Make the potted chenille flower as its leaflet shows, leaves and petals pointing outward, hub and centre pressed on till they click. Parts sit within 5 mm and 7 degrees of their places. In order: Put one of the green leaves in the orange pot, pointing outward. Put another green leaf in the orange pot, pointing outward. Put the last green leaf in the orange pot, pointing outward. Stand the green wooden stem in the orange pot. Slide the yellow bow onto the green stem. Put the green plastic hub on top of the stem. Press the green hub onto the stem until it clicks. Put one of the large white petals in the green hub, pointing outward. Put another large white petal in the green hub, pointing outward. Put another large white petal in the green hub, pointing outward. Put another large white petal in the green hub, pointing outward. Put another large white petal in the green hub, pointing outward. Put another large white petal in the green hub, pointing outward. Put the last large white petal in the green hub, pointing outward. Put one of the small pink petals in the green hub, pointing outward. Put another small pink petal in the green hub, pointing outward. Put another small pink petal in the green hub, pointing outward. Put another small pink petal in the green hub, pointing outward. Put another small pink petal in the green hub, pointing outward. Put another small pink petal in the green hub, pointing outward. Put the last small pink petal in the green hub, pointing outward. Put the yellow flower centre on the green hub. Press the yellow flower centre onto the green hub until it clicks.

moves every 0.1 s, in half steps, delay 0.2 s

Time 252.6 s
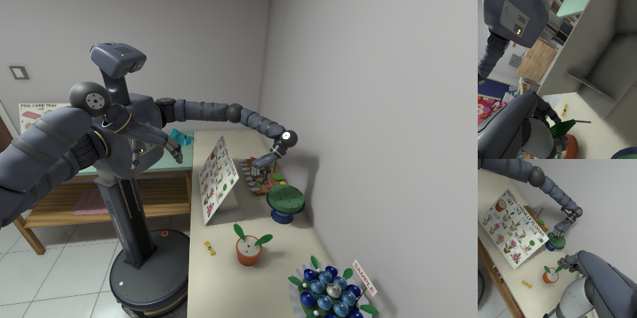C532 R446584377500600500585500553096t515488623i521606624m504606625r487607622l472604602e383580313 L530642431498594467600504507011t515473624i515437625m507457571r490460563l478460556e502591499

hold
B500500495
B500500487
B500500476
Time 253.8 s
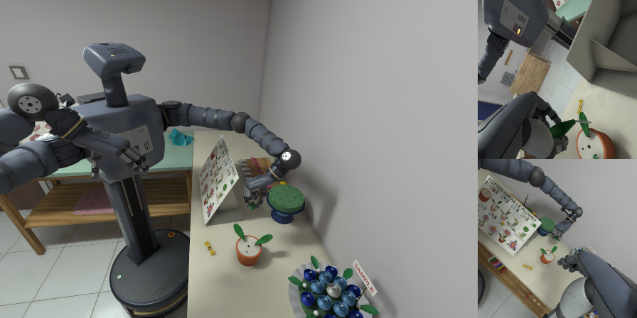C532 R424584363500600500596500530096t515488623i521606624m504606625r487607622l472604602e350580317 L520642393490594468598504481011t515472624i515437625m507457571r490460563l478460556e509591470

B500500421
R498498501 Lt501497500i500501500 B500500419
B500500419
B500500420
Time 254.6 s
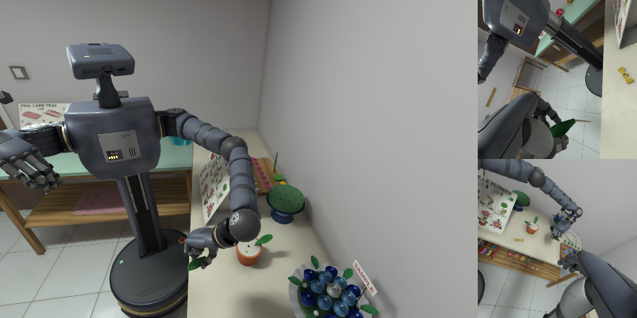C532 R380584353500600500599500485096t515488623i521606624m504606625r487607622l472604602e291580346 L480642339477594476580504440010t516472624i515436626m507457571r490460563l478460556e502591409

B500500442
R502500501 B500500449
B500500457
B500500467
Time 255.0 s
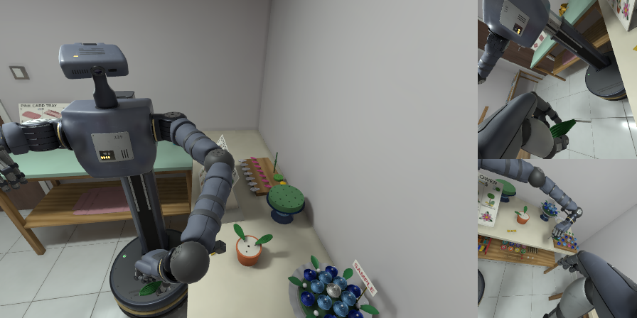C532 R358584356500600500593500464096t515488623i521606624m504606625r487607622l472604602e271580366 L452642320473594481565504424010t515472625i515437626m507457571r490460563l478460556e491591386

L504500502 B500500476
R504500500 B500500485
L504500502 B501500493
B508500499
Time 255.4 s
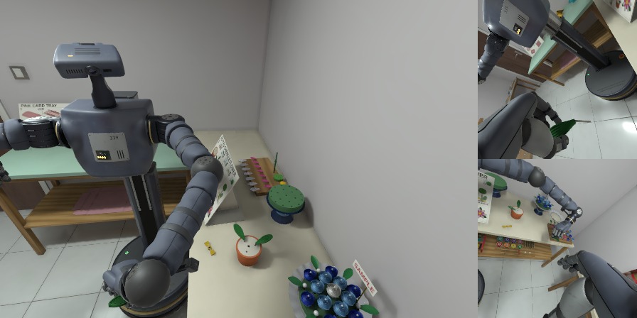C532 R349584358500600500590500455096t515488623i521606624m504606625r487607622l472604602e262580379 L439642314471594484558504418010t515472625i515437626m507457571r490460563l478460556e483591375

B521500501
B535500501
B546500500
B554500500
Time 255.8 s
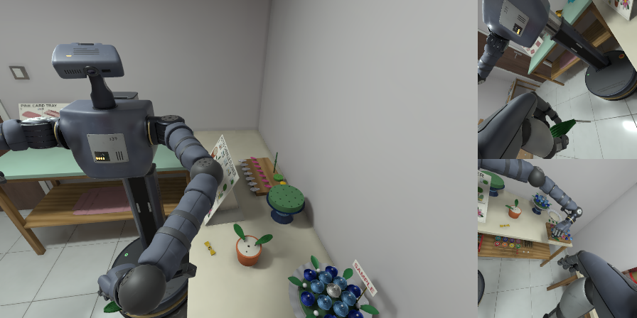C532 R350584354500600499589499455096t515488623i521606624m504606625r487607622l472604602e262580376 L440641310471594483557503418010t515472625i515437626m507457571r490460563l478460556e483591370

B558500500
B557500500
B551500500
B542500500
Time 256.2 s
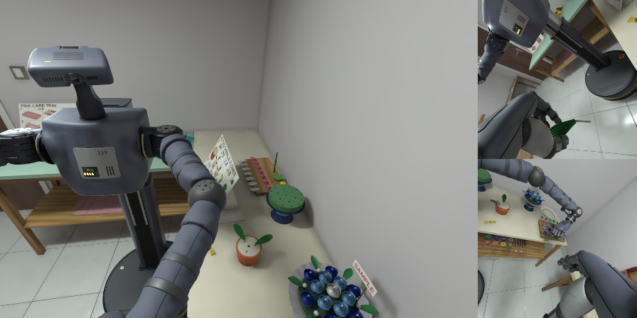C532 R353584329500600500589500455096t515488623i521606624m504606625r487607622l472604602e265580354 L443642284471594484557504418010t515472625i515437626m507457571r490460563l478460556e486591348

B530500500
B516500500
B504500503
B499500509
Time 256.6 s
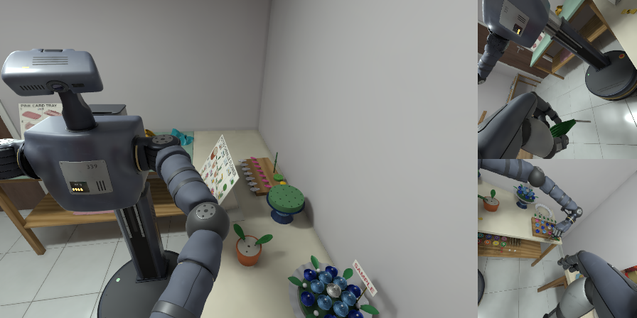C532 R356585312500600500589500455096t515488623i521606624m504606625r487607622l472604602e268580335 L445642268471594485557504418010t515472625i515437626m507457571r490460563l478460556e489591329

B499500519
L503500499 B500500529
R505502494 L507504495 B500500539
L505502498 B500500547
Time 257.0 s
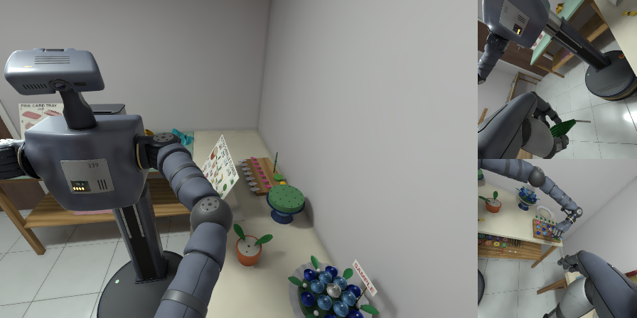C532 R359584312500600500591500458096t515488623i521606624m504606625r487607622l472604602e270580331 L450641271472594483560503420010t515472625i515437626m507457571r490460563l478460556e491591331

B500500554
R501498506 B500500560
L501498503 B500500566
R501500498 B500500571
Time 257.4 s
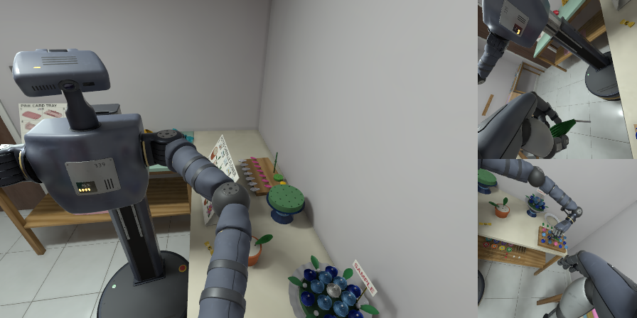C532 R374584308500600500596500472096t515488623i521606624m504606625r487607622l472604602e282580315 L471642282475594479571504430010t515472625i515437626m507457571r490460563l478460556e501591346

B500500575
L501500501 B500500579
B500500581
B500500581
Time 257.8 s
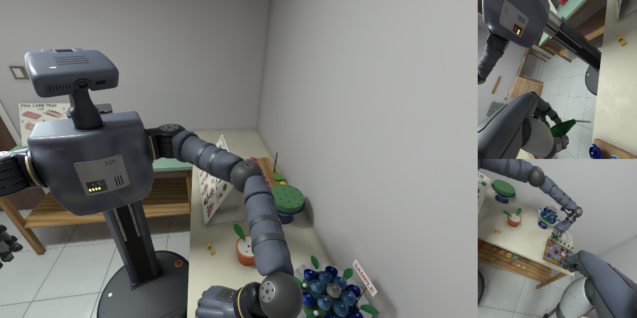C532 R397584307500600500600500494096t515488623i521606624m504606625r487607622l472604602e304580295 L496642303480594474585504447010t515472625i515437626m507457571r490460563l478460556e512591371

R501500502 B500500580
L500500500 B500500579
B500500576
Lt500496499i500502499 B500500572
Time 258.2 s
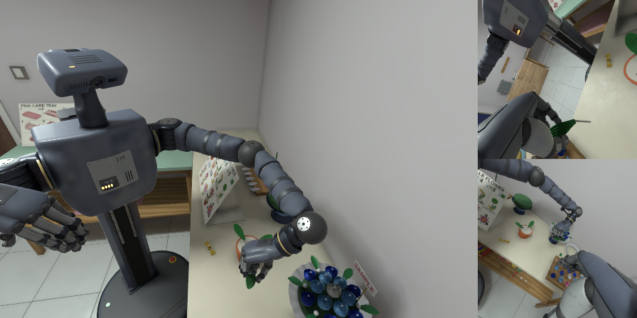C532 R418584312500600500599500516096t515488623i521606624m504606625r487607622l472604602e334580278 L517642329486594470594504467010t515472625i515437626m507457571r490460563l478460556e517591403

R498498501 B500500567
B500500561
L498500499 B500500554
R498500499 B500500546
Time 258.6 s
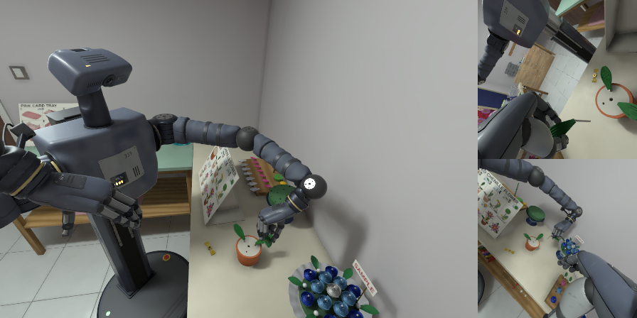C532 R441584322500600500592500539096t515488623i521606624m504606625r487607622l472604602e364580270 L532642363493594468600504491009t515471625i515437625m507457571r490460563l478460556e515591431

B500500538
L500498498 B500500529
R498500498 L499498496 B500500520
B500500510
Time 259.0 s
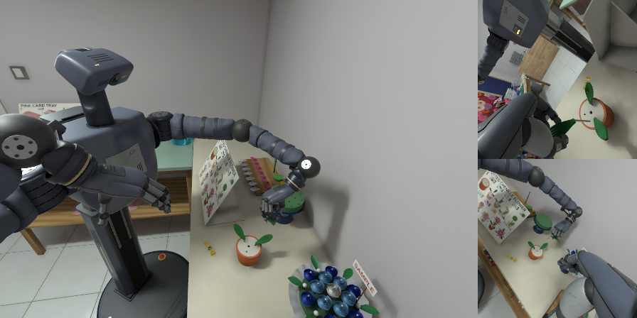C532 R451584330500600500586500551096t515488623i521606624m504606625r487607622l472604602e385580268 L537642382498594467600504504009t515471624i515437625m507457571r490460563l478460556e510591450

L498500496
R498500498
hold
hold
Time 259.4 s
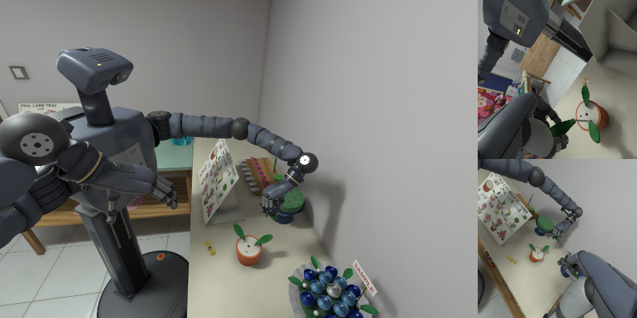C532 R453584332500600500585500553096t515488623i521606624m504606625r487607622l472604602e390580268 L537642386499594467600504507009t515471624i515437625m507457571r490460563l478460556e508591454

hold
L491504493496506500500
L482508482494512501500
L469512471494516501500
L456516464496520498500
